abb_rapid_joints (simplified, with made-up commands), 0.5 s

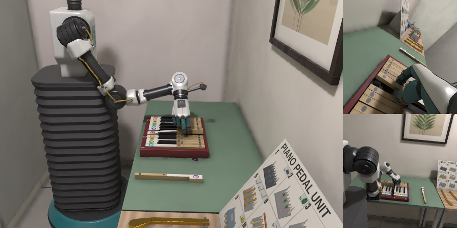R joints 27 0 80 -42 -101 88, 498 -348 59, 9 -7 -99, -11 -99 6, 8, tips 15 34 124, 24 57 125, 7 58 125, -10 43 56, -22 42 51. Torso joints 354. Base. Camera 334 -1485 665, 8 91 -42, 100 -8 2
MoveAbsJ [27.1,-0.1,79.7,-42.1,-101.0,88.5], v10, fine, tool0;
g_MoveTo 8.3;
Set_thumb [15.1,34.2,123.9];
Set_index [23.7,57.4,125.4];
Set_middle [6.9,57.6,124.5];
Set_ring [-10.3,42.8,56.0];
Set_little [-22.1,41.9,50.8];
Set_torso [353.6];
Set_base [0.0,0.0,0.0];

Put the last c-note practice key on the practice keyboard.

g_MoveTo 15.5;
Set_thumb [14.8,31.3,124.0];
Set_index [23.7,60.3,125.6];
Set_middle [6.6,60.7,125.0];
Set_ring [-10.6,42.3,55.8];
Set_little [-21.4,41.0,51.5];
Set_base [-0.1,0.0,0.0];
